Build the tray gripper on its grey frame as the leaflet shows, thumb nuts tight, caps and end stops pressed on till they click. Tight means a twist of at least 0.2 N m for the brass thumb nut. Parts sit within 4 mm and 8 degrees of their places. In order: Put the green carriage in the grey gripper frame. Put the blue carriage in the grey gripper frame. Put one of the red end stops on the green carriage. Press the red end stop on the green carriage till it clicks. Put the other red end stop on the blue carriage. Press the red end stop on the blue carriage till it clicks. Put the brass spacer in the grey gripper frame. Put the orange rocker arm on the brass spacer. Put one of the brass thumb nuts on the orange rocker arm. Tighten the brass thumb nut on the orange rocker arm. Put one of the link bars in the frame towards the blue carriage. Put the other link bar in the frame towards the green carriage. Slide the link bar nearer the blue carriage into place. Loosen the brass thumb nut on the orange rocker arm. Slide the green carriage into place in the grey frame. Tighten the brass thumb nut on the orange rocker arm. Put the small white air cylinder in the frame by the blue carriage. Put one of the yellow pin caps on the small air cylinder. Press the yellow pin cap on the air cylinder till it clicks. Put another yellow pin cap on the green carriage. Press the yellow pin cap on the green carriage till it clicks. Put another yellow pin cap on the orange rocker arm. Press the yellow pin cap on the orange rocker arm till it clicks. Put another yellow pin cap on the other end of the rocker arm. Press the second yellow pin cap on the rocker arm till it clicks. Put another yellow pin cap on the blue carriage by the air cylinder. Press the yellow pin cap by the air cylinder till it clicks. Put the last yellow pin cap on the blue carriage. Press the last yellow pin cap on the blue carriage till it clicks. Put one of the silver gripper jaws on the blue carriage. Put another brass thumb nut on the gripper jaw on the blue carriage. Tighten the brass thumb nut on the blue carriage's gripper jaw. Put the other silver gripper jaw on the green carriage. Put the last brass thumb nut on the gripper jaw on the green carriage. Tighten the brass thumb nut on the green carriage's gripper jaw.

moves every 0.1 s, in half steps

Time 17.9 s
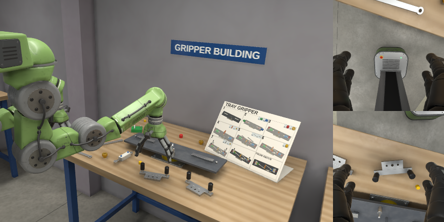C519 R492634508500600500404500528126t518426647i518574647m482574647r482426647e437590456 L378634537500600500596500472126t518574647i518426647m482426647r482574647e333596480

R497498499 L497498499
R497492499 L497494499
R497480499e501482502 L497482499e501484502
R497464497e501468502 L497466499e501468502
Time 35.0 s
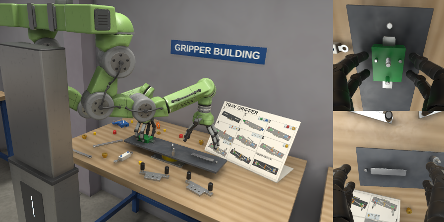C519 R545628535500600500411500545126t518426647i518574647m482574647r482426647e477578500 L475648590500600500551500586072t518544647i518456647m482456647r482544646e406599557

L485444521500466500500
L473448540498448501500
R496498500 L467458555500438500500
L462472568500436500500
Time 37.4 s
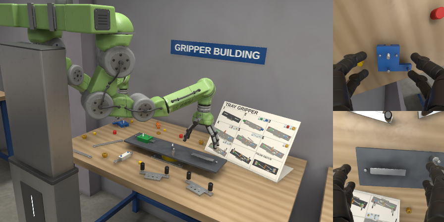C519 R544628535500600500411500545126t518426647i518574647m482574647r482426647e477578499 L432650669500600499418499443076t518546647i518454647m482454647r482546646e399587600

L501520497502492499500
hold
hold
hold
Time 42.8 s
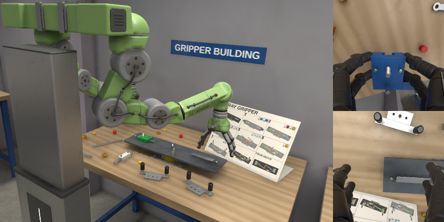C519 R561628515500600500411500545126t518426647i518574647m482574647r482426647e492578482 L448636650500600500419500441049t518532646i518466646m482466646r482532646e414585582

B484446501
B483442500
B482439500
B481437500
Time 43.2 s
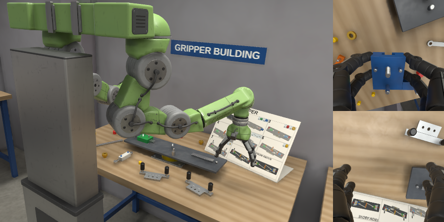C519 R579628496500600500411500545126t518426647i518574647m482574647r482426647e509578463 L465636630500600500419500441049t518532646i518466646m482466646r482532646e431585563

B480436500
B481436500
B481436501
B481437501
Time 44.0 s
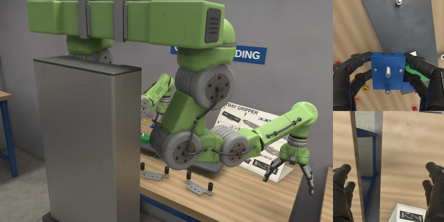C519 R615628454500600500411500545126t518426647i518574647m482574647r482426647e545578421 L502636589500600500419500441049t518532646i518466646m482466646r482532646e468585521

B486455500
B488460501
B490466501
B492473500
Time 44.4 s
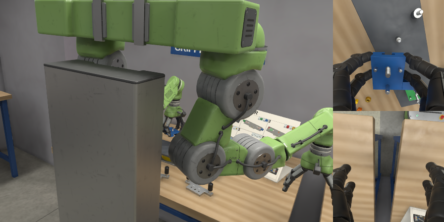C519 R626628442500600500411500545126t518426647i518574647m482574647r482426647e557578408 L513636576500600500419500441049t518532646i518466646m482466646r482532646e480585508

B493479500
B496486500
B498493500
hold
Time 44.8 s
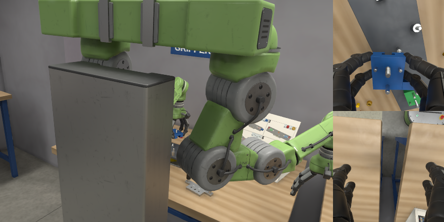C519 R630628438500600500411500545126t518426647i518574647m482574647r482426647e562578402 L517636572499600500419500441049t518532646i518466646m482466646r482532646e484585502

hold
hold
hold
hold
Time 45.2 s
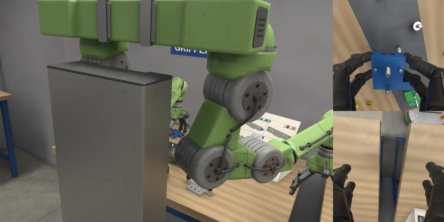C519 R629628438500600500411500545126t518426647i518574647m482574647r482426647e562578402 L516636572500600500419500441049t518532646i518466646m482466646r482532646e484585502

L520496481500496500500
L541496463500492500500
L559496449500490500500
L571496442500488500500
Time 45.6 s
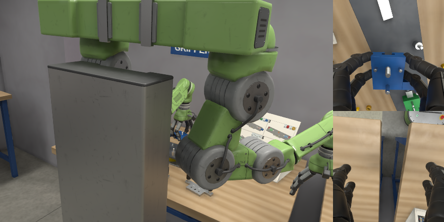C519 R630628438500600500411500545126t518426647i518574647m482574647r482426647e562578402 L526636564500600500423500436049t518532646i518466646m482466646r482532646e487587499

L579498436500484500500
L581498435500484500500
L580498433500486500500
L580496433500486500500
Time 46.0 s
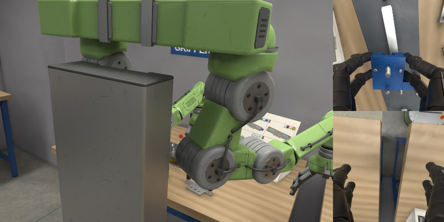C519 R630628438500600500411500545126t518426647i518574647m482574647r482426647e562578402 L544636550499600500431500428049t518532646i518466646m482466646r482532646e495588492

L579498434499484498500
L579500434499484498500
L579504434500486500500
L578508437502486499500
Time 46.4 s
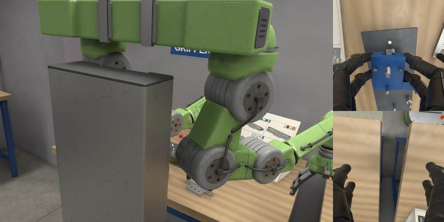C519 R630628438500600500411500545126t518426647i518574647m482574647r482426647e562578402 L562637536499600500439499420049t518532646i518466646m482466646r482532646e504587486

L571518442501486497500
L561526448499488498500
L536532467499492498500
L512532488501494497500
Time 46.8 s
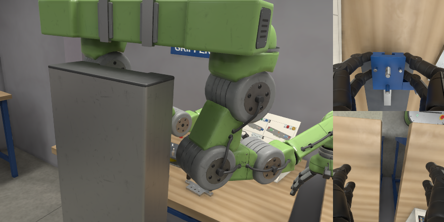C519 R630628438500600500411500545126t518426647i518574647m482574647r482426647e562578402 L573644527499600500446500416049t518532646i518466646m482466646r482532646e510585482

L497520499
L496506500
hold
hold
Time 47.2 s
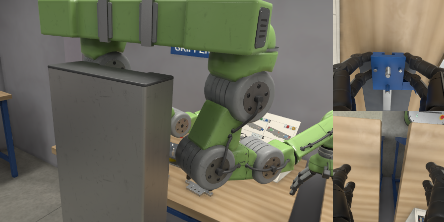C519 R630628438500600500411500545126t518426647i518574647m482574647r482426647e562578402 L573646528500600500447500415049t518532646i518466646m482466646r482532646e510586482

L492512501
L488526503
L486526504
L488516503
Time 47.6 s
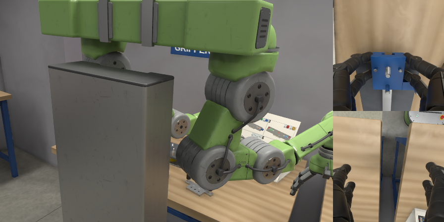C519 R630628438500600500411500545126t518426647i518574647m482574647r482426647e562578402 L572651528500600500447500415049t518532646i518466646m482466646r482532646e509587482

L486508504
L485500506500502500500
L484496509
L482496508500500500500
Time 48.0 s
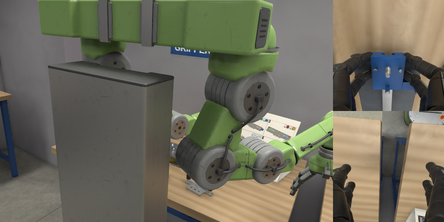C519 R630628438500600500411500545126t518426647i518574647m482574647r482426647e562578402 L569652530500600500446500416049t518532646i518466646m482466646r482532646e508588482

hold
L494498500
hold
hold
L476496510
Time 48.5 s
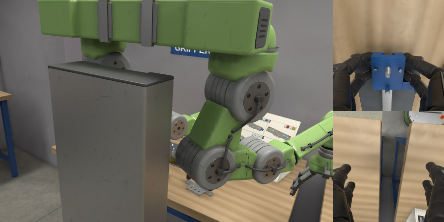C519 R630628438500600500411500545126t518426647i518574647m482574647r482426647e562578402 L568652530500600500446500416049t518532646i518466646m482466646r482532646e507588483

L455496523
L444498532
L442498533
L447498529
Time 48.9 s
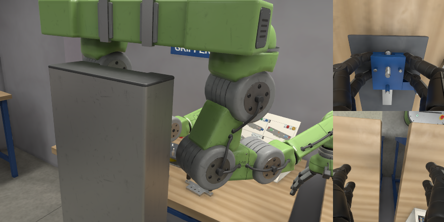C519 R630628438500600500411500545126t518426647i518574647m482574647r482426647e562578402 L558652537500600500446500416049t518532646i518466646m482466646r482532646e501592484

L459496522
L476498510
hold
hold
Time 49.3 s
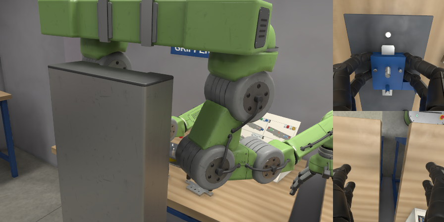C519 R630628438500600500411500545126t518426647i518574647m482574647r482426647e562578402 L553652540500600500446500416049t518532646i518466646m482466646r482532646e498593485

hold
Lt500480494i500531490m500531490r500470490
Lt500493499i500511498m500511498r500489498
Lt500501500i500500501m500499500r500501500
L497498499t500501500i500499500m500499500r500501500
Lt500502500i500499500m500499500r500502500
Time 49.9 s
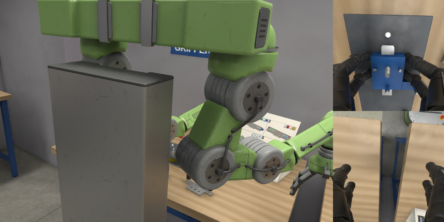C519 R630628438500600500411500545126t518426647i518574647m482574647r482426647e562578402 L553652540500600500446500416054t518534646i518464647m482464646r482534646e498593485

Lt500502500i500499500m500499500r500502500
Lt500506500i500495500m500495500r500506500
Lt500508500i500492500m500492500r500508500
Lt500506500i500495500m500495500
Li500498500m500498500
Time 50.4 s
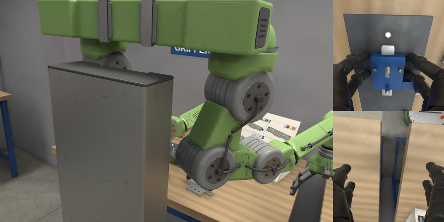C519 R630628438500600500411500545126t518426647i518574647m482574647r482426647e562578402 L553652540500600500446500416068t518541646i518457647m482457646r482541646e498593485

hold
hold
L497478499
L497458499
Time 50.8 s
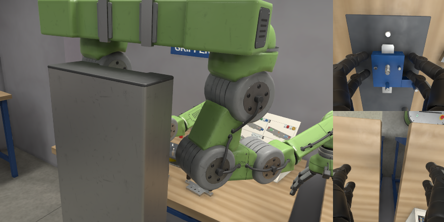C519 R630628438500600500411500545126t518426647i518574647m482574647r482426647e562578402 L553649540500600500446500416068t518542646i518457647m482457646r482542646e498593485

L497442499
L495438498
L497444499
L497460499
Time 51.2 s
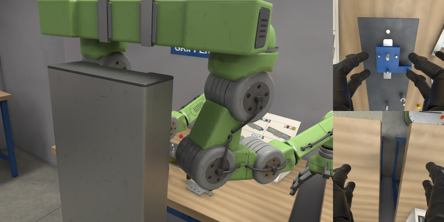C519 R630628438500600500411500545126t518426647i518574647m482574647r482426647e562578402 L553637540500600501446501416068t518542646i518457647m482457646r482542646e499591486

L497480499
L497494499
hold
hold
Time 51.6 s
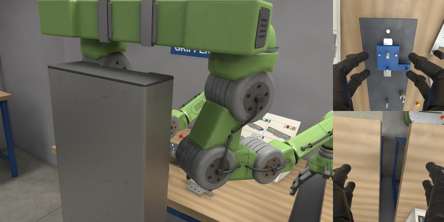C519 R630628438500600500411500545126t518426647i518574647m482574647r482426647e562578402 L553636540500600500446500416068t518542646i518457647m482457646r482542646e500590486

L497498499 B500501500
B504509500
B510522500
B514533500
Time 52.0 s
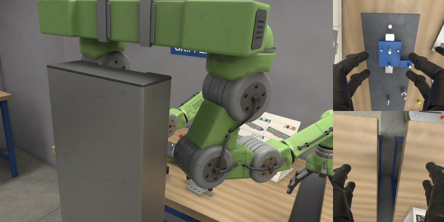C519 R627629442500600501411499545126t518426647i518574647m482574647r482426647e559578406 L550635544499600501446500416068t518542646i518457647m482457646r482542646e497590490

B515535500
B512527500
B507514501
B507505500
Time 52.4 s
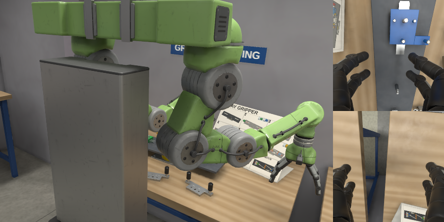C519 R618627455501600499410501545126t518426647i518574647m482574647r482426647e552578417 L541637557501600499447500415068t518542646i518457647m482457646r482542646e490590500

B514505500
B524511499
B534516499
B542521500
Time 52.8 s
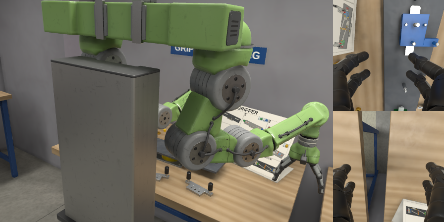C519 R623628462500600501411499545126t518426647i518574647m482574647r482426647e554578427 L546634564500600501446501416068t518542646i518457647m482457646r482542646e492590511

B547524501
B549525500
B547524499
B543521499
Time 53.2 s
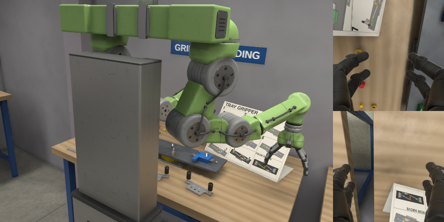C519 R623628489500600499411501545126t518426647i518574647m482574647r482426647e556578450 L547636591500600500446500416068t518542646i518457647m482457646r482542646e493590534

B536518500
B528514500
B519509500
hold
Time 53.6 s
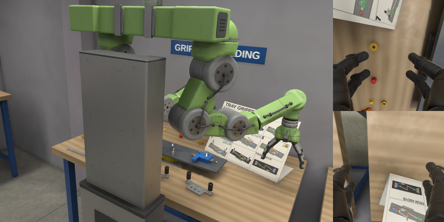C519 R625628500500600500411500545126t518426647i518574647m482574647r482426647e557578463 L549636602500600500446500416068t518542646i518457647m482457646r482542646e495590547

hold
hold
hold
hold
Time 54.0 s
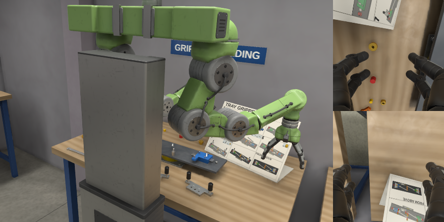C519 R625628498500600500411500545126t518426647i518574647m482574647r482426647e557578464 L548635600500600501446500416068t518542646i518457647m482457646r482542646e495590548

hold
hold
hold
hold
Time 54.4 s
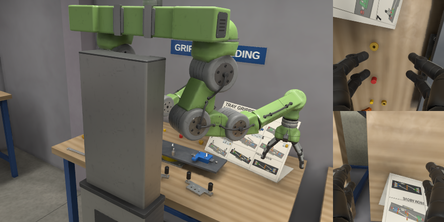C519 R625628500500600500411500545126t518426647i518574647m482574647r482426647e558578464 L549636602500600500446500416068t518542646i518457647m482457646r482542646e495590548

hold
L471496504500502500500t500498500i500502500m500502500r500498500
L441498514t500492500i500508500m500508500r500492500
L414500523500504500500t500488500i500512500m500512500r500488500
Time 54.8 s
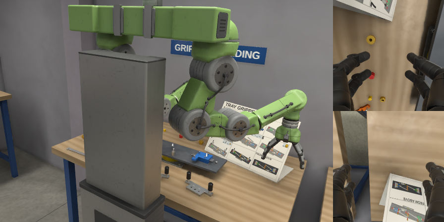C519 R625628499500600500411500545126t518426647i518574647m482574647r482426647e557578464 L541635603500600500445500416060t518537646i518461647m482461646r482538646e492592548

L398500530500506500500t500488500i500512500m500512500r500488500
L390500531500506500500t500499500i500502500m500502500r500499500
L389500530498506501500t500492499i500512498m500512498r500488498
L390500527499506503500t500498500i500503500m500502500r500498500
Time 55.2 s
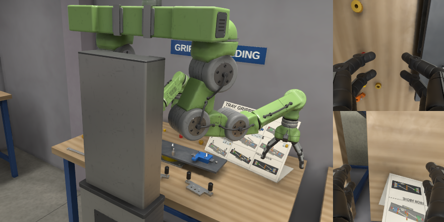C519 R625628499500600500411500545126t518426647i518574647m482574647r482426647e557578464 L518636610501600500441500419039t518528646i518472646m482472646r482528646e480596548

L391498529501506502500t500496500i500504500m500504500r500496500
L389498530500506500500t500493499i500510498m500510498r500491498
L389500530499506503500t500484495i500523492m500523493r500477493
L390500531499506503500t500498500i500503500m500503500r500497500
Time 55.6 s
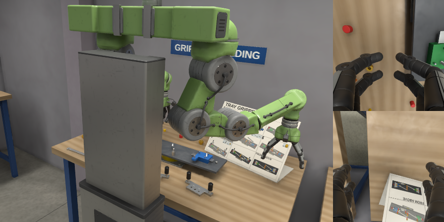C519 R625628499500600500411500545126t518426647i518574647m482574647r482426647e557578464 L494636617500600500438500422013t518516644i518487642m482487643r482514643e469598548

L391498531501506502500t500507502i500491503m500492503r500508503
L391498529501504502500i500486504m500486504
L391500529500504500500
L391500529500506500500
